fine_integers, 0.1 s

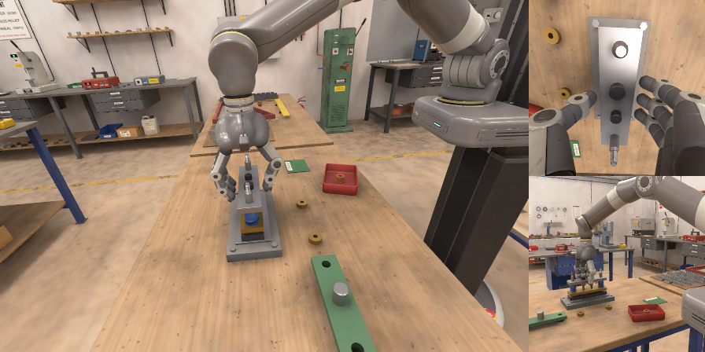R 686 314 969, 0 0 -100, 99 15 0, 63, tips 0 -44 176, 30 42 178, 0 42 178, -30 42 178. Camera 591 803 1261, 10 -87 -48, -99 -8 -7
68644,31354,96856,-20528,-23765,31,6340,0,-4442,17569,3034,4236,17820,0,4227,17813,-3034,4234,17803

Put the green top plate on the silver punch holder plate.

68653,31375,97636,-20527,-23764,36,6487,0,-4564,17572,3034,4282,17825,0,4273,17818,-3034,4280,17808
